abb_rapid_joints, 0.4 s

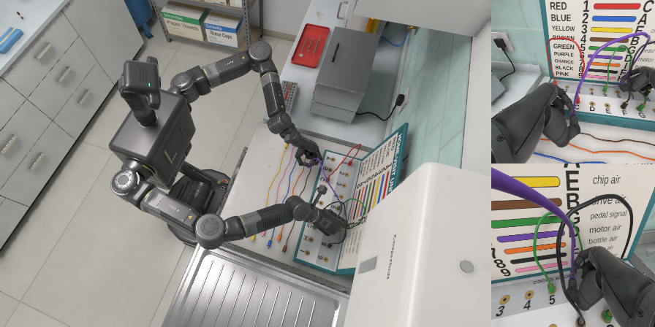R joints 91 12 -100 53 -125 41 -78, 744 -23 100, 30 51 -80, 88 -46 3, 2, tips 17 35 107, 21 57 109, 6 46 62, -11 44 55, -23 43 50. L joints 99 47 -102 108 44 -53 118, 584 130 139, 28 -53 -80, -90 -43 -3, 2, tips 17 -34 107, 18 -57 108, 6 -45 62, -10 -44 56, -23 -42 51. Torso joints 280. Base. Camera 589 -397 1222, -21 38 -90, 93 36 -7
T_ROB_R: MoveAbsJ [90.9,11.6,-99.9,53.3,-124.8,40.8,-77.6], vmax, fine, tool0;
T_ROB_R: g_MoveTo 1.6;
T_ROB_R: Set_thumb [17.1,34.6,106.6];
T_ROB_R: Set_index [21.3,56.8,109.1];
T_ROB_R: Set_middle [6.5,45.5,62.1];
T_ROB_R: Set_ring [-10.6,43.8,54.8];
T_ROB_R: Set_little [-22.8,42.6,50.3];
T_ROB_L: MoveAbsJ [98.6,46.7,-101.9,107.6,43.8,-52.8,118.2], vmax, fine, tool0;
T_ROB_L: g_MoveTo 1.9;
T_ROB_L: Set_thumb [16.8,-34.2,106.5];
T_ROB_L: Set_index [18.4,-57.3,108.2];
T_ROB_L: Set_middle [6.1,-44.9,62.3];
T_ROB_L: Set_ring [-10.5,-43.6,55.7];
T_ROB_L: Set_little [-22.6,-42.4,50.7];
Set_torso [280.3];
Set_base [0.0,0.0,0.0];

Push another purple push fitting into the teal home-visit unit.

T_ROB_R: MoveAbsJ [90.0,11.0,-100.6,52.4,-126.1,40.2,-77.1], vmax, fine, tool0;
T_ROB_R: g_MoveTo 0.0;
T_ROB_R: Set_thumb [18.8,48.6,98.9];
T_ROB_R: Set_index [20.8,43.1,100.1];
T_ROB_R: Set_middle [6.5,45.6,62.4];
T_ROB_R: Set_ring [-10.6,42.8,55.8];
T_ROB_R: Set_little [-21.8,41.6,50.3];
T_ROB_L: g_MoveTo 0.0;
T_ROB_L: Set_thumb [18.1,-46.7,99.9];
T_ROB_L: Set_index [20.9,-45.8,100.6];
T_ROB_L: Set_middle [6.1,-45.6,62.0];
T_ROB_L: Set_ring [-10.3,-43.5,55.0];
T_ROB_L: Set_little [-21.8,-42.4,50.0];
Set_base [0.0,-0.1,0.0];
